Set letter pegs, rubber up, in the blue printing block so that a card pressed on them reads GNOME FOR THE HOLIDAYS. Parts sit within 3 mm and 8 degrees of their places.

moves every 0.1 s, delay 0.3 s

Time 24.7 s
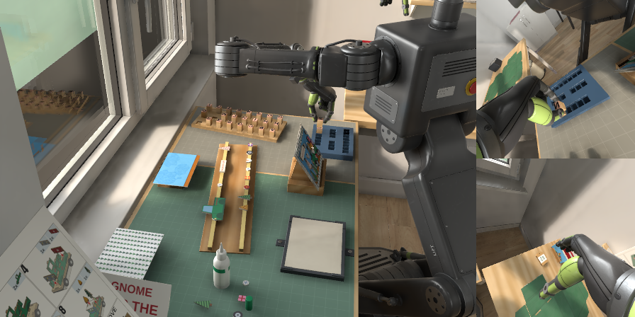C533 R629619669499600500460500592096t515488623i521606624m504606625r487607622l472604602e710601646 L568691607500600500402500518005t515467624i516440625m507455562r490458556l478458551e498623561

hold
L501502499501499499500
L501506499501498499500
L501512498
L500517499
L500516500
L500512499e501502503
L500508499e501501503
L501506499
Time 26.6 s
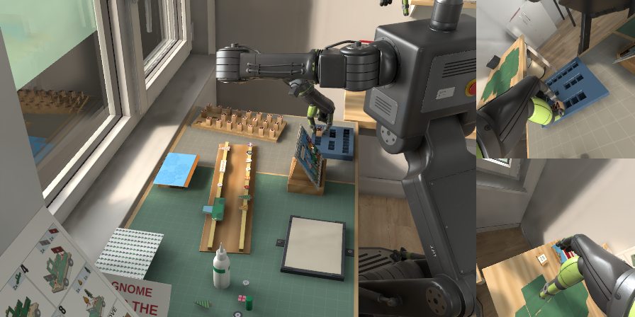C533 R629619669499600500460500592096t515488623i521606624m504606625r487607622l472604602e710602646 L568702607501600501401500517005t516468624i516439625m507455562r490457556l478458551e499627562

L498476502500496500500t500505500i499495500m500501507r500501503l501503503
L492475506500488500500t500502500i499497500m500502508r500501507l501502505
L485479510500480500500t500501500m499502508
L481485513500475500500m499500502l500500502e493488480
L479491515500473500500m500500502r500500502l500500502
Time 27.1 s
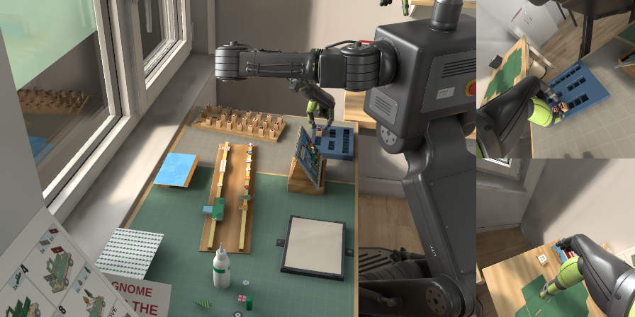C533 R629619669499600500460500592096t515488623i521606624m504606625r487607622l472604602e710602646 L567696608501600501401500514013t515473625i516434625m507455565r490459557l478460552e498625560

L478494516500471500500m500500502r500500502
L478495516500469500500t500501500m500500502r500500502
L477496516501468500500m500500502r500500502l500500502
L477497517501469500500i500499500m500499502r500500502
L477498517500468500500e499493493
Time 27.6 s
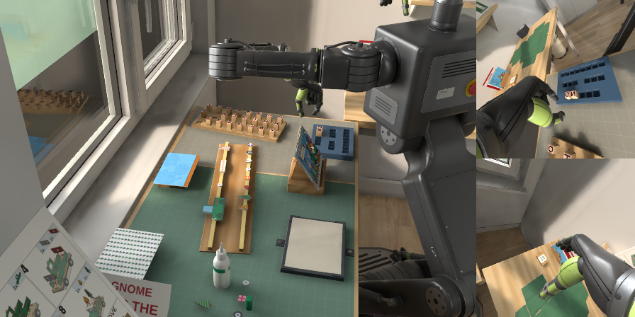C533 R629619669499600500460500592096t515488623i521606624m504606625r487607622l472604602e710602646 L557689615500600500405500468014t515474625i515432626m507457572r490460564l478461557e495620550

L477500517500468500500l501500501
L478503517500469500500
L480509515500471500500
L487516510500480500500
L494520505500490500500
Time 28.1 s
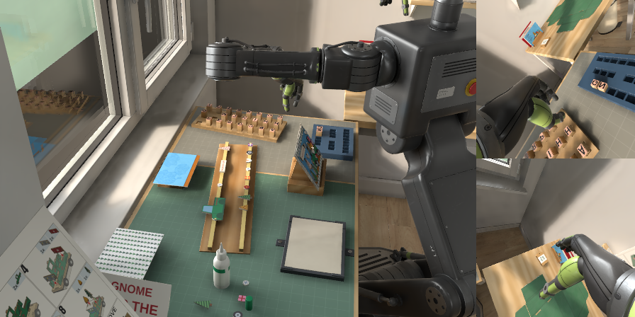C533 R629619669499600500460500592096t515488623i521606624m504606625r487607622l472604602e710601646 L544688625500600500440500420016t515475625i515431626m506456574r490460566l478461559e494617544

L498513501
L500504499
hold
hold
hold
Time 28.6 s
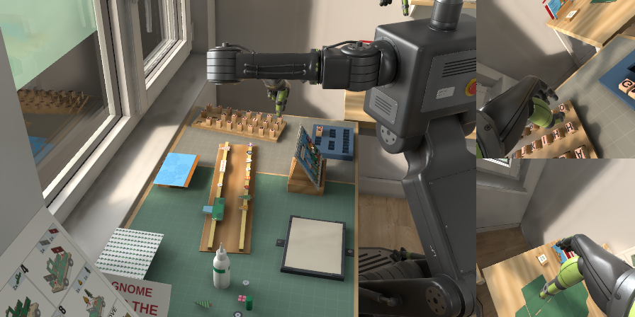C533 R629619669499600500460500592096t515488623i521606624m504606625r487607622l472604602e710601646 L538696630500600500467500405016t515475625i515431626m506456574r490460566l479461559e494621546

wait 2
L500502500
L500505500
L500509500
L500512500t500494500i500506500
L500510499
L500507499i500506500
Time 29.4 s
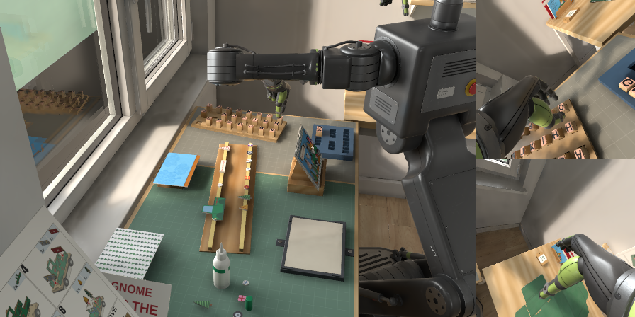C533 R629619669499600500460500592096t515488623i521606624m504606625r487607622l472604602e710601646 L538698630500600500467500406016t515475625i515431626m506456574r490460566l479461559e494622546

Lt499495500i500506500
Lt500496500i501506500
Lt500500499i500503500
Lt501496498i501506498m500500499r500500499
Lt501491497i501509496m500500497r500500497l500500498
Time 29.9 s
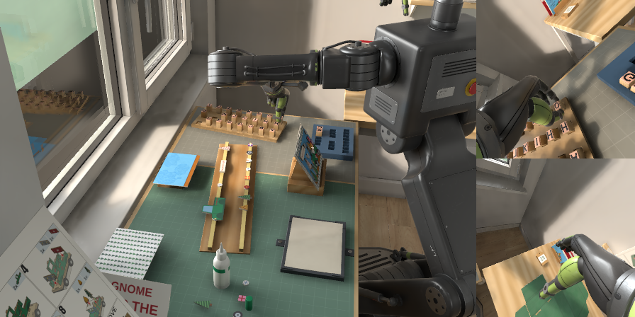C533 R629619669499600500460500592096t515488623i521606624m504606625r487607622l472604602e710601646 L537702630500600500467500406007t515469625i515437626m506456574r490460566l479461559e495624547

Lt501487497i502511496
L501498499m500500497r500500497l501500497
L501489499m500500497r500500497l501499497e499493499
L501479499m500500497r500500497e498488496
L504472496500504500500m500500497r500500497l500500498e498486494
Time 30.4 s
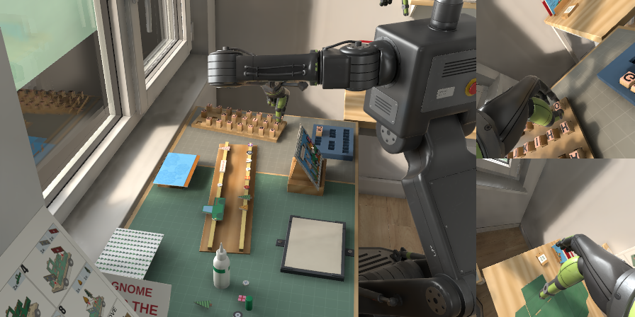C533 R629619669499600500460500592096t515488623i521606624m504606625r487607622l472604602e710601646 L537702630500600500467500406005t515468624i516440625m506456572r490460564l479461558e495624547

L508470492500510500500m500500497r500500497l500500498
L513476488500518500500
L517484484500524500500m500500497r500499497l500499498
L520491481500527500500
L521493480500529500500m500500497l500499498
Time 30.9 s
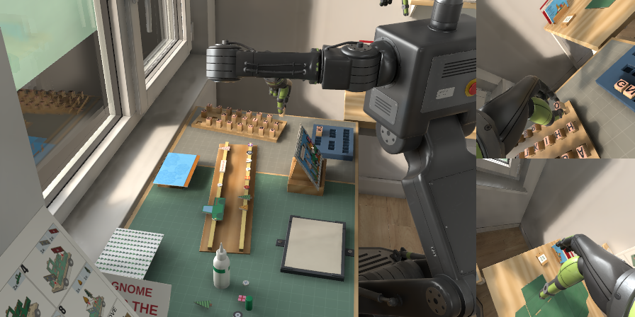C533 R629619669499600500460500592096t515488623i521606624m504606625r487607622l472604602e710602646 L539692628500600500461500408005t515468624i516440625m507456568r490460560l479460554e494618544

L521494479500530500500
L522495479500530500500t502489496m500499498r499499499l500499499
L522496480500530500500e502501512
L522497480499530500500e502499515
L522498480499530500500r500499499
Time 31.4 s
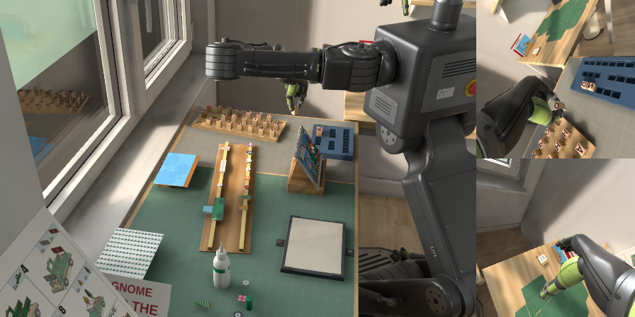C533 R629619669499600500460500592096t515488623i521606624m504606625r487607622l472604602e710602646 L549686618500600500421500439005t515468624i516440625m507456564r490459557l478459552e494617543

L521500480500530500500
L520505480500529500500
L519510482500526500500
L513517488500517500500
L506519494500508500500e503506510
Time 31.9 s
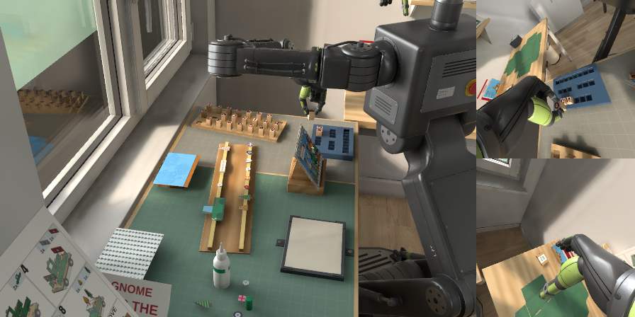C533 R629619669499600500460500592096t515488623i521606624m504606625r487607622l472604602e710602646 L561685608500600500400500491005t516468624i516440625m507455563r490458556l478458551e495618551

L501512497
L500503499
hold
hold
hold
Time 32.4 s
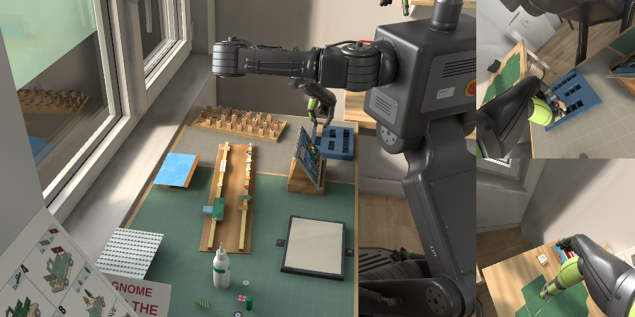C533 R629619669499600500460500592096t515488623i521606624m504606625r487607622l472604602e710602646 L567693602500600500402500519005t516468624i516440625m507455563r490458556l478458551e497622558

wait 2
L499502500501499499500
L499505500501498499500
L499509500
L500512499
L500512499
L500511499
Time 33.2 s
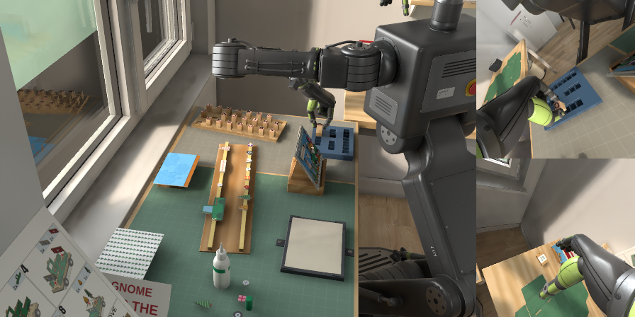C533 R629619669499600500460500592096t515488623i521606624m504606625r487607622l472604602e710602646 L567694603501600501401501517005t516468624i516440625m507455563r490458556l478458551e497623557

L500508499
L500506499
L500504499
hold
L500500500
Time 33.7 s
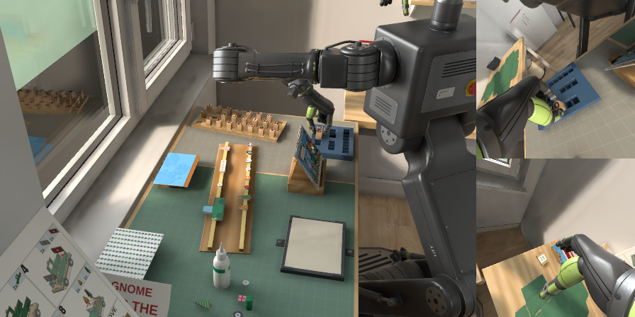C533 R629619669499600500460500592096t515488623i521606624m504606625r487607622l472604602e710602646 L567700603501600501401501517005t516467624i516439626m507455563r490458556l478458551e498626558

hold
hold
L500499499
Lt501492498i501509497
L500500499t500497499i500503499
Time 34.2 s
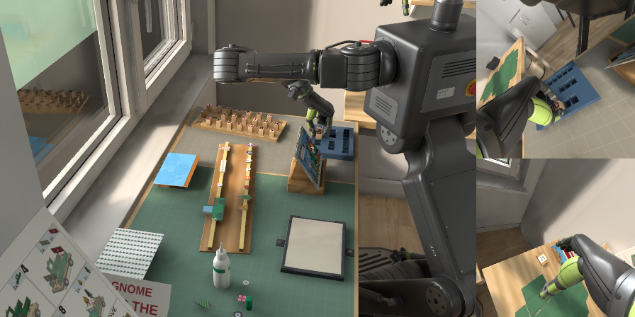C533 R629619669499600500460500592096t515488623i521606624m504606625r487607622l472604602e710602646 L567702603501600501401501517005t516467624i516439626m507455563r490458556l478458551e498626558

Lt500501500i500499500
L500498499t500503500i500497500
L500495499t500505500i500495500
L500486499
L497478500500498499500t500502500i500496500m500500502r500501502l500501501
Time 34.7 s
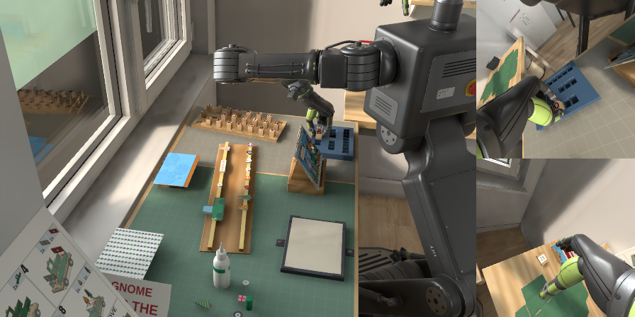C533 R629619669499600500460500592096t515488623i521606624m504606625r487607622l472604602e710602646 L567702603501600501401501517007t515469624i516439626m507455563r490458556l478458551e498626558

L487473505500493499500m500501506r500501504l501502503e495485487
L474472511500486500500t500501500i500499500l501502505
L461478515500479501500i499499500m500500506r500501506
L451485519500474500500m500500502
L447490521500472500500m500500502r500501505l500500502
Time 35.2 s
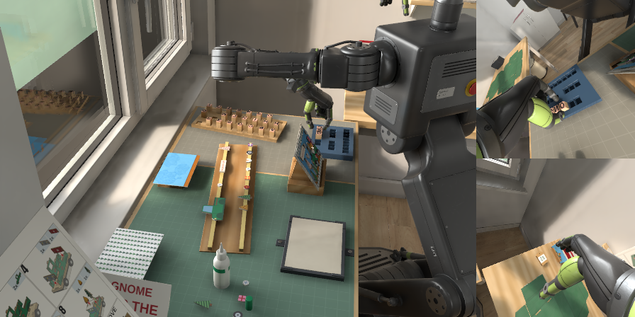C533 R629619669499600500460500592096t515488623i521606624m504606625r487607622l472604602e710601646 L564693604502600501401502512014t515473624i516433626m507455565r490458558l478459552e496622554

L446493522500471500500m499500502r500500502
L445494523500471501500r500500502l500500502
L445496522500471501500t500501501m500500502l500500502
L447498522500471501500m500500502r500500501e499495495
L446499522500471501500
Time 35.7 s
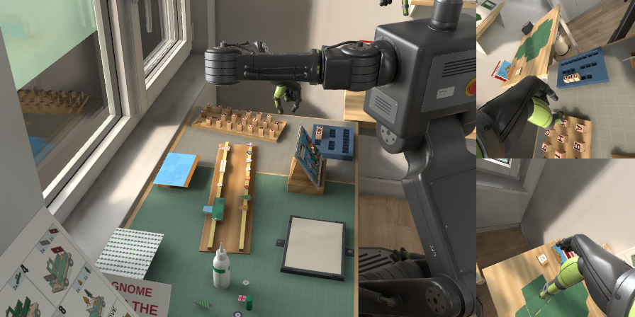C533 R629619669499600500460500592096t515488623i521606624m504606625r487607622l472604602e710601646 L538686614501600501406501465015t515474624i515432626m507456571r490460565l479461557e494619540

L446500523500472500500m500500502
L448505522500472500500t500501500
L452513520500474501500l501500501
L460520517500478501500
L476523510500487501500
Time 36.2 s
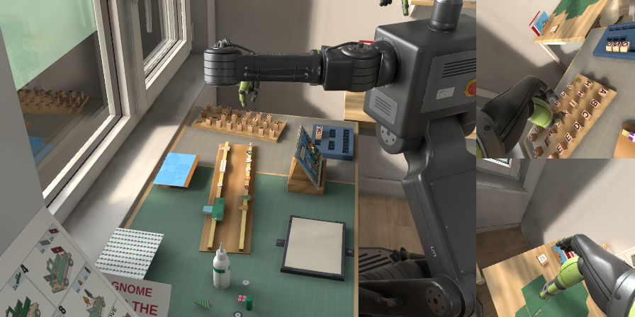C533 R629619669499600500460500592096t515488623i521606624m504606625r487607622l472604602e710602646 L508685626500600500439501421016t515475625i515432626m506456573r490460566l478461559e493618537

L492521504500495501500
L500512500e501501504
L502504499
hold
hold
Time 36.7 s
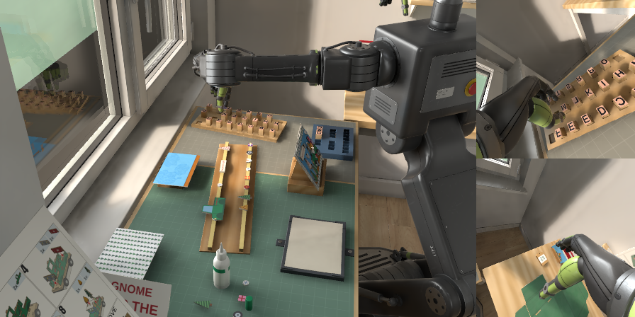C533 R629619669499600500460500592096t515488623i521606624m504606625r487607622l472604602e710602646 L490695634500600500467500405016t515476625i515432626m506456574r490460566l479461560e494622543

hold
hold
L502499500
L502498500
hold
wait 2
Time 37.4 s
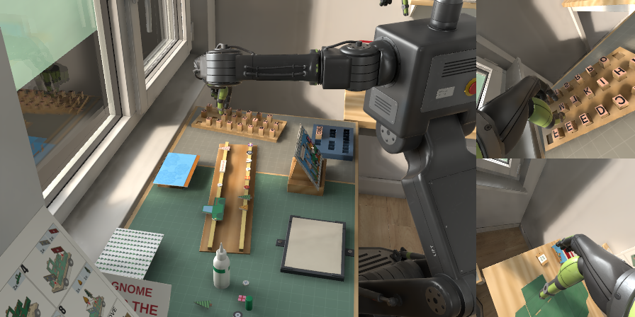C533 R629619669499600500460500592096t515488623i521606624m504606625r487607622l472604602e710601646 L490697634500600500467500406017t515476625i515432626m506456574r490460566l479461560e494621544

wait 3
L501502500
L501505500
L501509500
L500511500t500493500i500506500
L501510499
L501505499i500506500
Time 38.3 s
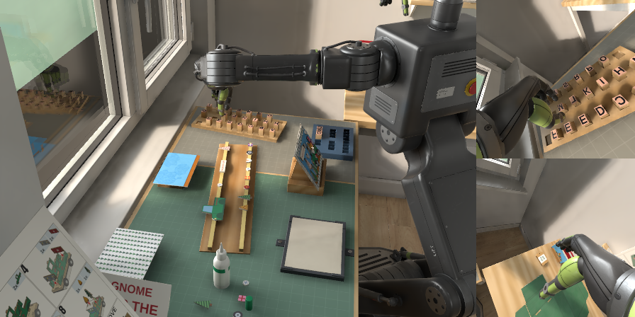C533 R629619669499600500460500592096t515488623i521606624m504606625r487607622l472604602e710601646 L490698634500600500467500406017t515476625i515432626m506456574r490460566l479461560e494622544

L501502499t500494500i501506500
Lt500495500i501506500
Lt500498499i500503499
Lt501494498i501506498m500500499r500500499l500500499
Lt501490496i502510496m500500497r500500497l500500497
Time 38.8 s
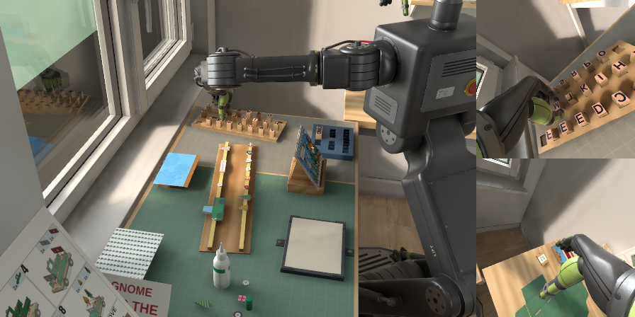C533 R629619669499600500460500592096t515488623i521606624m504606625r487607622l472604602e710601646 L490703634500600500467500406006t515468625i515438626m506456574r490460566l479461560e495624545

Lt501487496i502512496
L501497500m500500497r500500497
L501487500m500500497r500500497l501500498
L502477499m500500497l501499498
L507469496500503500500m500500497r500500497l501499498
L515465491500508500500m500500497r500500497l500500498
